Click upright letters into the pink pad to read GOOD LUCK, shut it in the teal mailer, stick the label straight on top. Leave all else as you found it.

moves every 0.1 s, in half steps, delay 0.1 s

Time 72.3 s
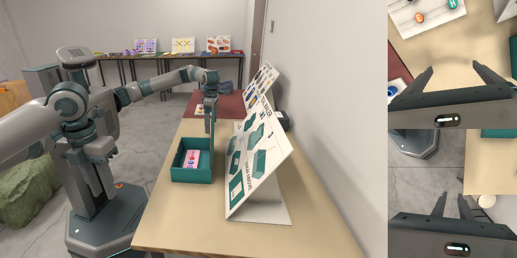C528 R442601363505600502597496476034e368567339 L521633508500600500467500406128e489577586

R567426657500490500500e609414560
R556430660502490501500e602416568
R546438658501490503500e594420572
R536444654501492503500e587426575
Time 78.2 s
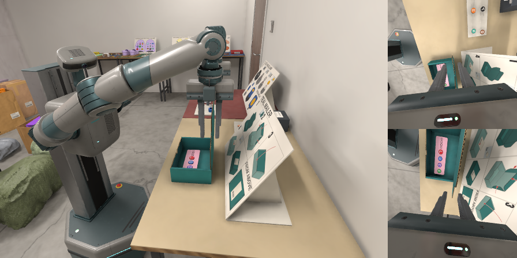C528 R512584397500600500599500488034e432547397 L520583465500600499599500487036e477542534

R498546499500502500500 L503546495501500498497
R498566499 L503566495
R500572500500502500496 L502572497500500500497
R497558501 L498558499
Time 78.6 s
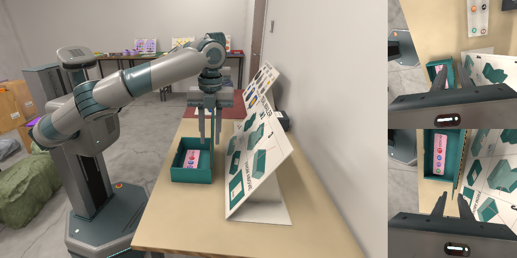C528 R512592396499600500599501487034e431550391 L521592464500600500599500487030e480545536

R496538502501500498488 L496538502500500500492
L496520502
R496508502500500500478 L496508502500500500478
R497502501500500500500
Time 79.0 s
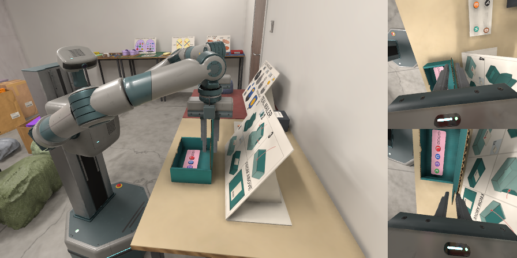C528 R512597397500600500599500487002e430551387 L521597464500600500599500487002e481547538

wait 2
R497500501500502500500 L497500501500498500500
R493500503500516500500 L494500501500486500500e498496496
R489500503500532500500 L490500501500468500500
R482500506500554500500 L483500501500446500500
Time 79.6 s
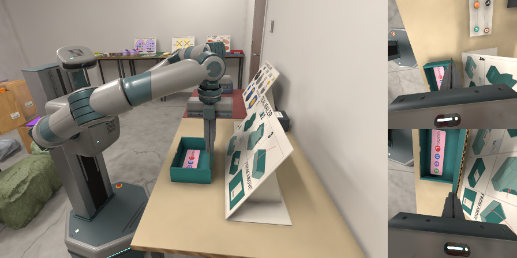C528 R512597397500600500599500485002e430551387 L521597464500600500599500489002e481547538

R480500509500572500500 L479500499500428500500
R478500512499584502500e486486496 L476500497500414500500
R476500516499592502500e487482499 L474500493500408500500
R478500520499596502500e487482502 L474500489500404500500
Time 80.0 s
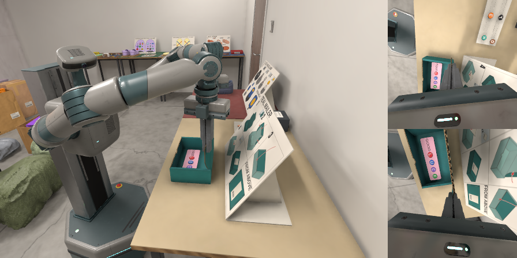C528 R509597397500600500589500454002e427550385 L518597464500600500598500522002e480545539

R480500521500598500500e489482503 L475500487500404500500
R484500523500598500500e492484505 L477500484500404500500
R487500525500596500500e495482508 L479500480500404500500
R486502527501594498500e488480504 L479502480498406496500
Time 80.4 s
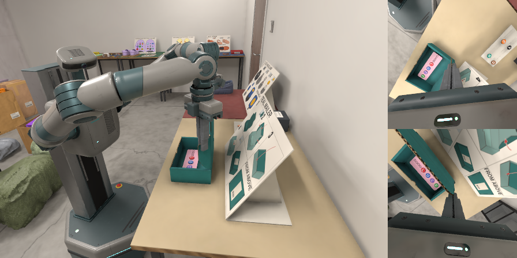C528 R506597401500600500549500413002e423545384 L514597462500600500569500572002e477540538

R486504527500588493500 L479502480495412492500
R482506524501578487500 L476506482495422485500e472462499
R479508522501568479500 L475508484494432480500e467456508
R475512517502554471500 L470512488490446470500e461448518
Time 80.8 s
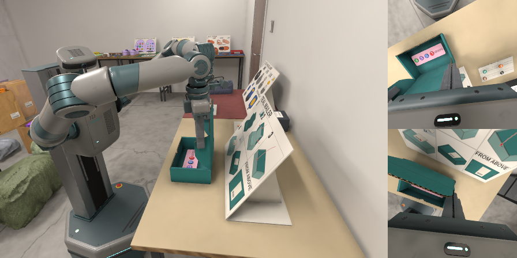C528 R504597404505600499505499400002e418540382 L511597459505600499530499596002e473534537

R470516514502540463500 L466516493489460465500e456444525
R465522511500526455500 L462522497488476455500e449440529
R461526509498516450500 L460526501489486449500e440434524
R460532508494508445500 L458532502490492444500
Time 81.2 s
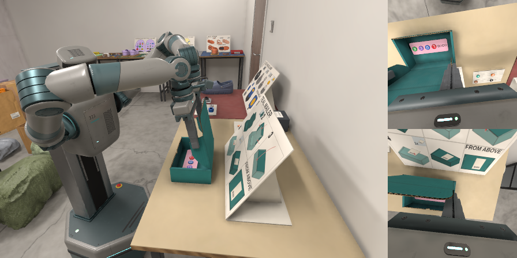C528 R500599406522598497484501401002e407537375 L507599458521598497509501600002e467527541

R459536505494504442500 L459536505490496440500
R459540505492502441500 L461542506491498438500e424442471
R458544507492500441500 L460544508493500439500e442462457
R464544508492498445500e454554438 L464542508494502442500e454476441
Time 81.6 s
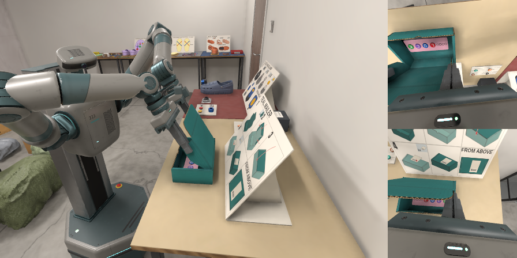C528 R494605407552585493481503402002e390536364 L501605458552585493507504600002e455516541

R470542507491496450500e476574436 L470542510495502447500e464488428
R478536505491496457500 L479536508496504453500e483504428
R483530504492496464500 L485530505498504461500e506520438
L491520504e515524457
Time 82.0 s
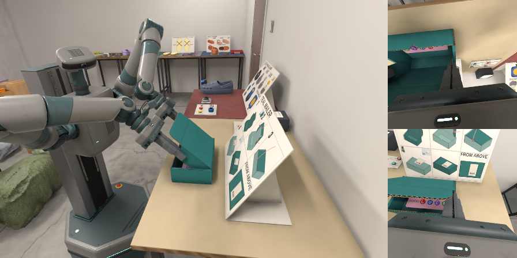C528 R489612408577563490484504401002e384547353 L496612459576564490510504599002e449514529

R495508504497498489500 L495510504e515518476
L498502503499500494500
hold
hold
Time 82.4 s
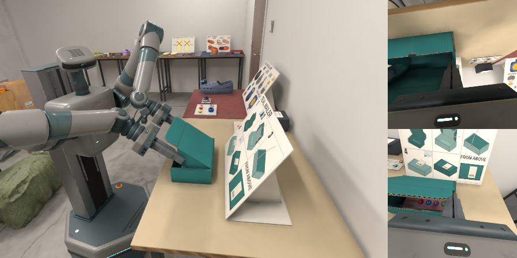C528 R488614408581557490485503401002e384550351 L495614459581558489511503599002e450516527

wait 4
R500498504
hold
hold
hold
R501498503500500500516
hold
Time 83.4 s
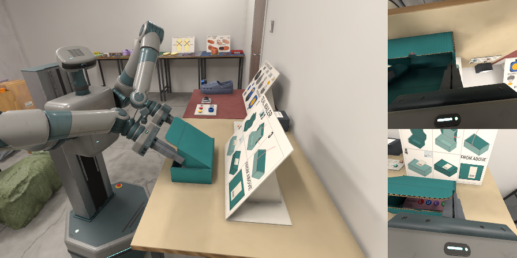C528 R489614408581557490485503401011e384550351 L495614459581558490511503599002e450516526

hold
hold
R484490507
R459472512
R430450506501498503500 L499498502
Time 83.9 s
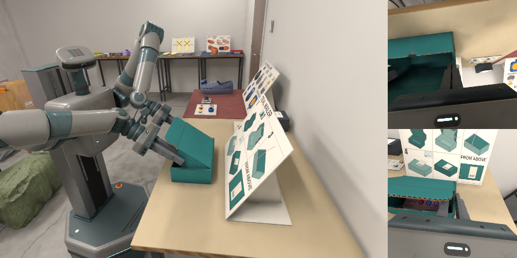C528 R488614408581557490485503401018e383550351 L495614459581557490511503599002e450516526

R405434486e389486474
R418438447504492509503e360510460
R460456405507484516500e364540453
R522464396513476525506e417552460
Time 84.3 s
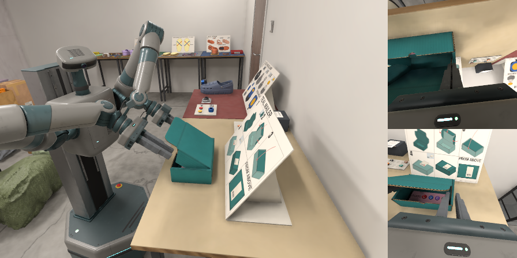C528 R475605404580559492487503401021e364550346 L495614459581557489511503599002e450516526

R572458422517468529500e499546478
R604446466519462533523e573524500
R620458518522456540500
R629484566525450544526
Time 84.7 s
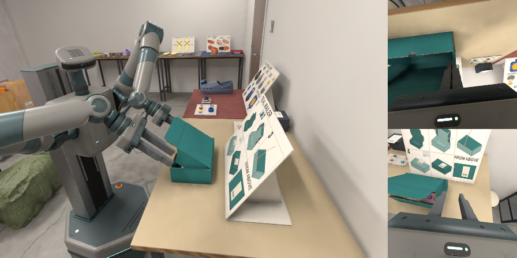C528 R486599392569572510502511401050e369555344 L495614459581558490511503599002e450516527

R622518606526448545500
R611544632526450542526
R602556643525452539500
R599556644524456536507
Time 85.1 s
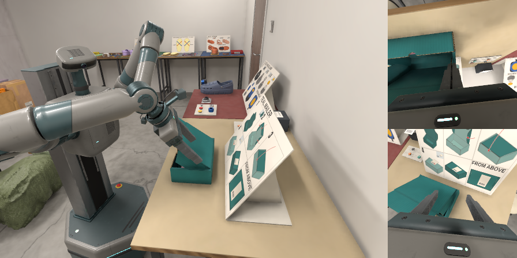C528 R505602407543583535524527407102e400557356 L495614459581558490511503599002e450516526

R577564626520464532500e665554602
R547576602514474523500
R512572568509484512500
R485558540
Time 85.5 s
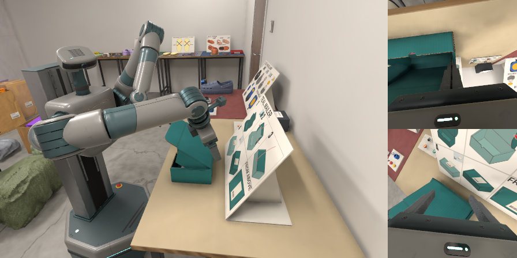C528 R516611424521584549534541415110e420563367 L495614459581558489511503599002e450516526

R479534518
L499498502500500500516
hold
hold
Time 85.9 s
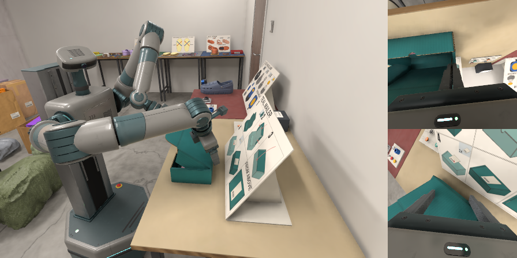C528 R514618429518583552536544418110e421566367 L495614459581557490511503599018e450516526

hold
L496498502
L479484508
L456466515498500499504
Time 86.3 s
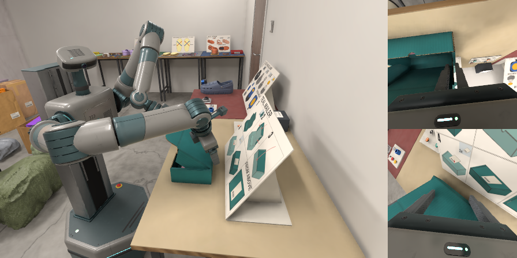C528 R514618429518583552536544418110e421567367 L495614459581558490511503599018e450516526

L419442509499500502500e445460517
L390422495501500506509e423450514
L368416463504502509500e413452496
L362418431505502515537e420464474
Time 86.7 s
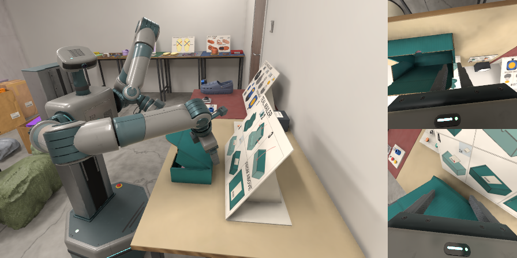C528 R514618429518583553536544418110e421567367 L483605460580558489511503599031e439508529

L403426398506502520500e454488457
L460432374507502523523
L504442380506504520500
L522456403504504517500
